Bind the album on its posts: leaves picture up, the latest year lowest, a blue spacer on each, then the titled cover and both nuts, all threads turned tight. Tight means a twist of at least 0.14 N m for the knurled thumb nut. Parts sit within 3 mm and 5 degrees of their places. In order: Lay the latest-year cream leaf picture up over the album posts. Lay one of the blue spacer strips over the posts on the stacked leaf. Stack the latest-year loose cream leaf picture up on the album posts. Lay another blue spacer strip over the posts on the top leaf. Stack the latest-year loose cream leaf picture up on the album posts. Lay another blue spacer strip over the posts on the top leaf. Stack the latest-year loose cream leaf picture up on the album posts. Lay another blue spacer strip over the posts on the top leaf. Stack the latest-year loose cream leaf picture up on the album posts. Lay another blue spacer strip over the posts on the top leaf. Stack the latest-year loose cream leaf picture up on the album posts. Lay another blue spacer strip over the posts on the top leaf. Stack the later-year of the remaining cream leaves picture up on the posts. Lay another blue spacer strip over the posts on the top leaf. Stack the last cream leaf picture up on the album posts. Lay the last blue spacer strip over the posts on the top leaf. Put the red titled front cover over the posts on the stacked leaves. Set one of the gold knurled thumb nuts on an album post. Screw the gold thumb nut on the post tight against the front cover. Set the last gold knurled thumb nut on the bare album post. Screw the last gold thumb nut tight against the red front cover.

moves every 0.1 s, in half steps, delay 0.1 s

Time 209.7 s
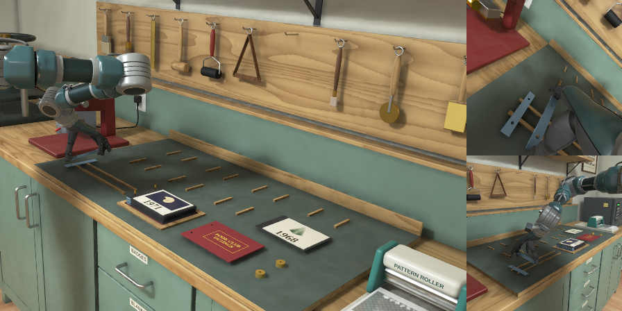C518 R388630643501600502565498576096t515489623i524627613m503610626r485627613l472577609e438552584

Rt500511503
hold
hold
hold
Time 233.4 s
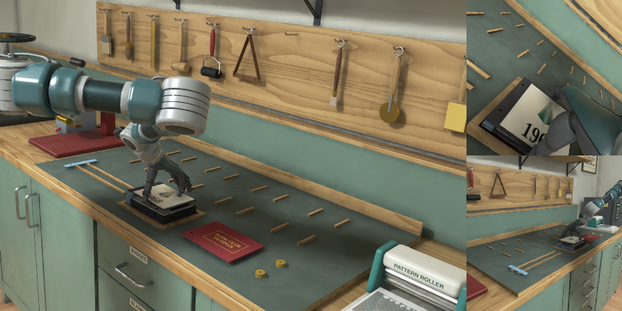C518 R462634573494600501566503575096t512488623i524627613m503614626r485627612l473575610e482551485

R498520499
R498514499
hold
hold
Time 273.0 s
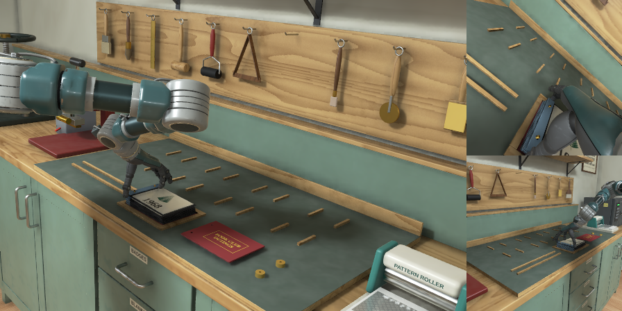C518 R447636587501600504565497576096t515487622i524627613m504613624r485627612l472576609e481556508

hold
hold
Rt501500500m500506498
hold
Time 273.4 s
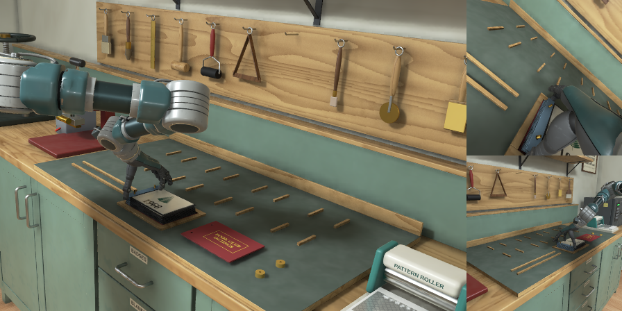C518 R447636587501600504565497576096t515487622i524627613m504613624r485627612l472576609e481556508

Rm500506498
Rm500506498
hold
hold
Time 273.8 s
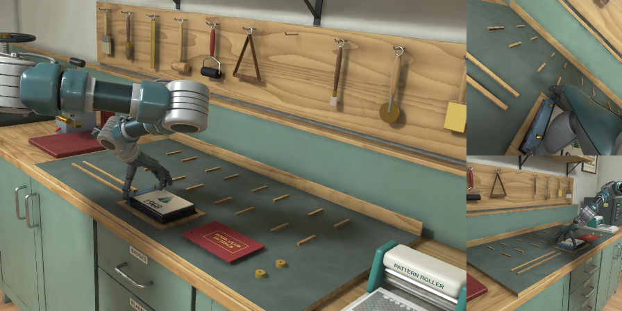C518 R447636586501600504565497576096t516486622i524627613m504622621r485627612l472576609e481556508

Rm500501500
Rm500501500
hold
Rm500501500
hold
R498498499m500501500
R498496499m500502500
R497480497
R500464494e504482484
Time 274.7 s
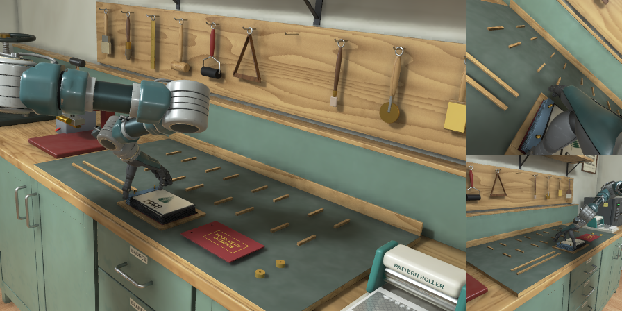C518 R447636586501600504565497576096t516486622i524627613m504626621r485627612l472576609e481556508

R518456476e508476454
R541462453
R568476426t499500500
R584490409499500502500
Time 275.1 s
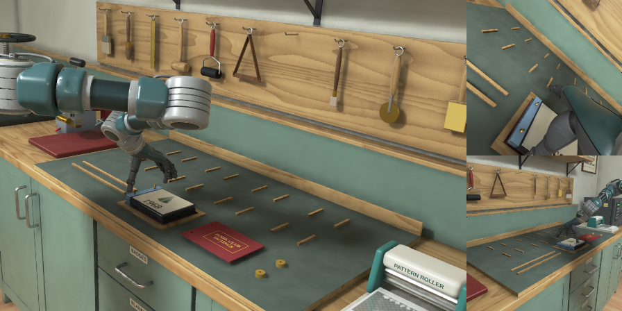C518 R454628578501600504565497576096t516486622i524627613m504626621r485627612l472576609e482552492

R593500403
R595502402
R595502402
R595500402498500501500e449486373
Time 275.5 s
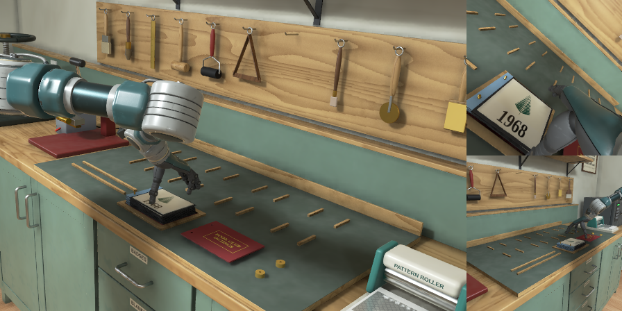C518 R472628560500600503565498576096t515486622i524627613m504626621r485627612l472576609e478550469

R595500402e445486389
R595502402499500502500e447478411
R593502404e457466437
R587504411e467464457
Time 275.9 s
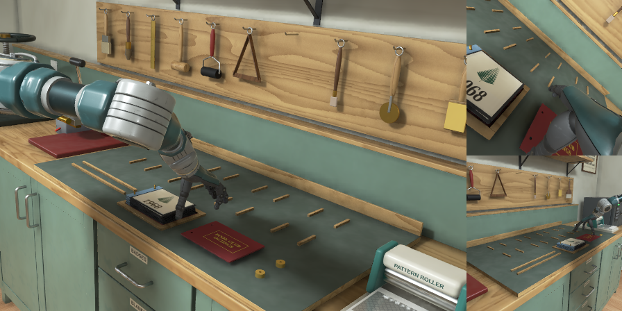C518 R493629537498600502564500577096t515486622i524627613m504626621r485627612l472576609e465544444

R569512428e482470480
R548522451e494484495
R526526474e504498505
R509524489e506504507
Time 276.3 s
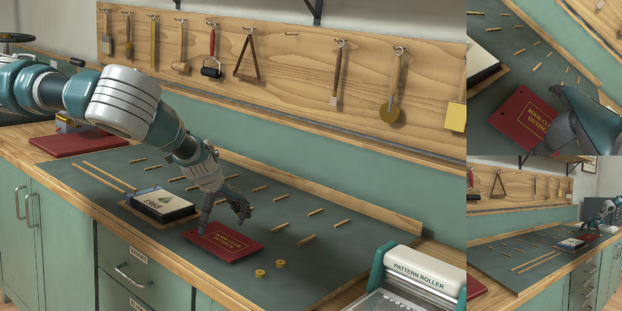C518 R504632526498600502564499577096t515486622i524627613m504626621r485627612l472576609e463540441

R499518498e506508507
R496512501
hold
hold
